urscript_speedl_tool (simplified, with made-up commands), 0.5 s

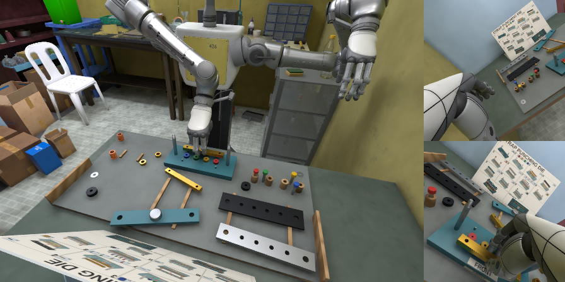R -23 458 524, 1 100 -1, -28 -1 -96, 10, tips 16 37 134, 26 63 136, 6 63 135, -11 47 60. L 391 243 571, 0 100 0, 27 0 96, 104, tips 9 10 133, 25 -112 135, 7 -113 135, -11 -113 131. Base. Camera 517, 1 63 78, 100 -2 0

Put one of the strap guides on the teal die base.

right: speedl(in_tool([0.000, 0.000, 0.010, 0.00, 0.00, 0.00]), a=5)
right: rq_move(255)
right: set_thumb([0.000, 0.000, 0.000])
right: set_index([0.000, 0.000, 0.000])
right: set_middle([0.000, 0.000, 0.000])
right: set_ring([0.000, 0.000, 0.000])
left: speedl(in_tool([0.000, 0.000, 0.000, 0.00, 0.00, 0.00]), a=5)
left: rq_move(0)
left: set_thumb([0.000, 0.000, 0.000])
left: set_index([0.000, 0.000, 0.000])
left: set_middle([0.000, 0.000, 0.000])
left: set_ring([0.000, 0.000, 0.000])
set_base([0.000, 0.000, 0.000])
